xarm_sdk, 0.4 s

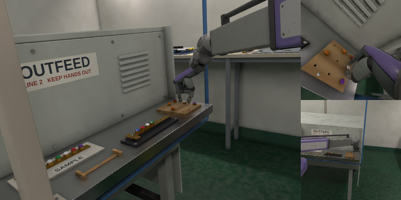R 699 -480 31, -4 0 -100, 100 -1 -4, 8, tips 15 29 122, 15 67 123, 6 37 86, -8 31 78, -18 32 70. Base. Camera 245 286 294, 61 -74 -28, -79 -61 -9
arm.set_servo_cartesian([698.8, -480.2, 30.6, -177.6, 0.1, 89.4])
arm.set_gripper_position(69)
arm.move_thumb(14.7, 29.0, 122.1)
arm.move_index(15.2, 66.6, 122.8)
arm.move_middle(6.4, 36.5, 86.4)
arm.move_ring(-8.4, 31.0, 77.7)
arm.move_little(-18.5, 32.1, 70.2)
base.move(0.0, 0.0, 0.0)

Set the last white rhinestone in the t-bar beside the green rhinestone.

arm.set_servo_cartesian([696.6, -479.8, 27.9, -177.6, 0.2, 89.3])
arm.set_gripper_position(16)
arm.move_thumb(14.8, 33.5, 122.1)
arm.move_index(15.2, 62.1, 122.3)
arm.move_middle(6.4, 36.4, 86.1)
arm.move_ring(-8.4, 30.9, 76.7)
arm.move_little(-17.8, 32.6, 70.0)
base.move(0.1, -0.1, 0.0)
